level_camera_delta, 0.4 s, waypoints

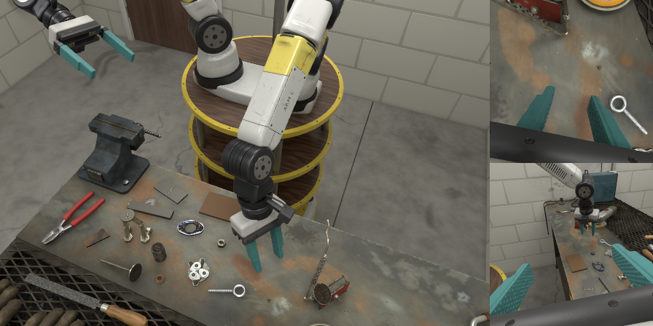R -317 523 766, 76 32 -56, -53 -18 -83, 110. L 52 768 386, 17 95 -26, -83 0 -56, 48. Camera 1722, 0 76 65, 100 0 0

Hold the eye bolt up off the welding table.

R499500500500500500500 L443501445499478498500
